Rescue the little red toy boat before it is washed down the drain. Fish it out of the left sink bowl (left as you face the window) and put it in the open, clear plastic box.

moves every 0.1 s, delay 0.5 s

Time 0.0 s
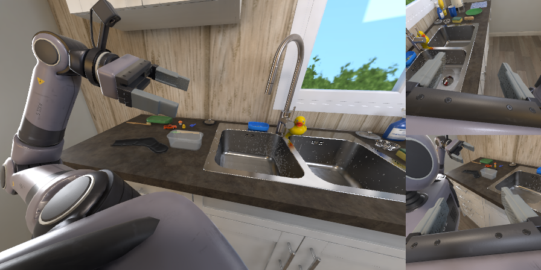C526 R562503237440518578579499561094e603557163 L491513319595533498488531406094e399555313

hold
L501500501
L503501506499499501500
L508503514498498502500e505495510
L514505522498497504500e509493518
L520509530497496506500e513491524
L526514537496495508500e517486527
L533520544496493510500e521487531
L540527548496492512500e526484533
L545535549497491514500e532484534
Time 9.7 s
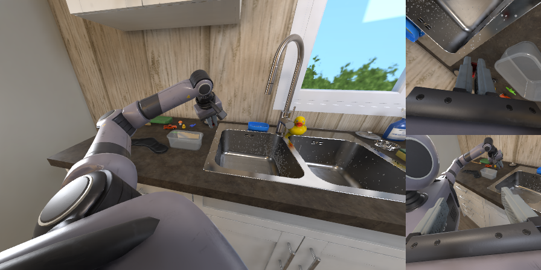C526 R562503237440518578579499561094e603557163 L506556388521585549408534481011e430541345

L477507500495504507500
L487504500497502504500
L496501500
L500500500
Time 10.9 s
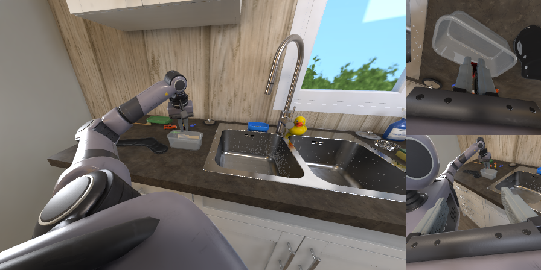C526 R562503237440518578579499561094e603557163 L480565389505596529401508491011e422545340

L500517501493501500500
L501512500495501500500
L501506500
L500502500
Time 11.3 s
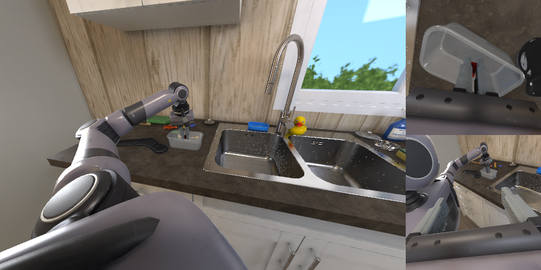C526 R562503237440518578579499561094e603557162 L480576389506599514401507490011e423544341

hold
hold
L500500500500500500517
hold
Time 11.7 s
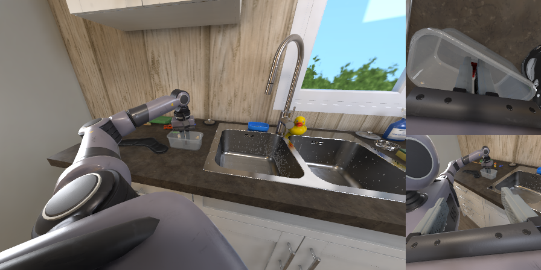C526 R562503237440518578579499561094e603557163 L481581389506600507401506491011e424544341

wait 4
L500498500
L500488500503499500500
L499475500507499501500e501502499
L499464498511499501500e500502499
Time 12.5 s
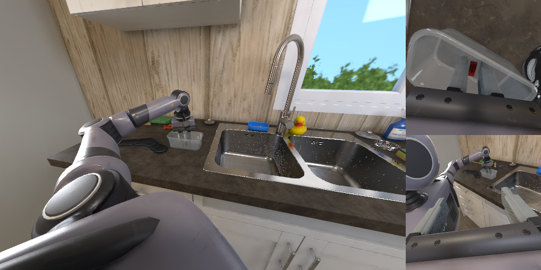C526 R562503237440518578579499561094e603557163 L481581389506600507401506491028e424544341

L499459498515499501500e499501499
L498462497517499500500e496501497
L498468495517499499500e494503495
L499474494516499498500e494505494
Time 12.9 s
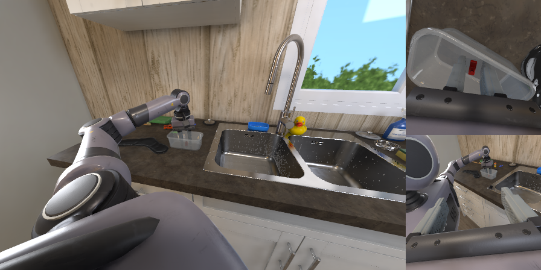C526 R562502237440518578579499561094e603557163 L480576389505599512401506490028e424544341

L499477495515499498500
L499481496514499498500
L499483496513500498500
L500484496511500498500
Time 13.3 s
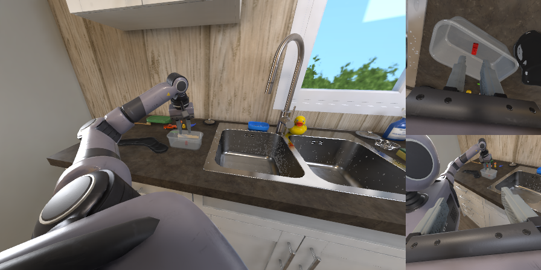C526 R562502237440518578579499561094e603557163 L480561388505595532401509491028e422545340

L500486497509500499500
L500492498
hold
L500500500500500500500
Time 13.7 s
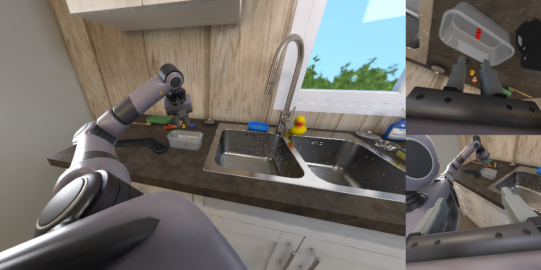C526 R562503237440518578579499561094e603557163 L480552386508585552401514492028e420547338

hold
hold
hold
hold
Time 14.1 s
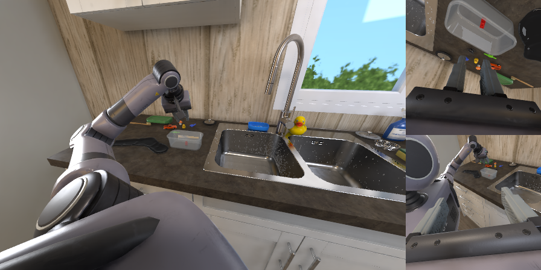C526 R562503237440518578579499561094e603557163 L480548385509579560401516494028e419547338

hold
hold
hold
hold
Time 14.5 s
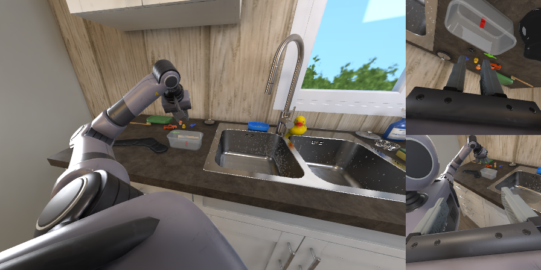C526 R562503237440518578579499561094e603557163 L480548385509579561401516494028e419547338

hold
hold
hold
hold
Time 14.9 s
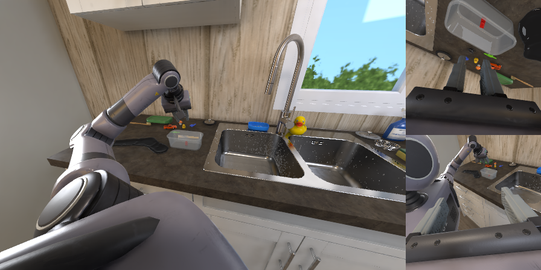C526 R562503237440518578579499561094e603557163 L479548385509579561401516494028e419547338

done
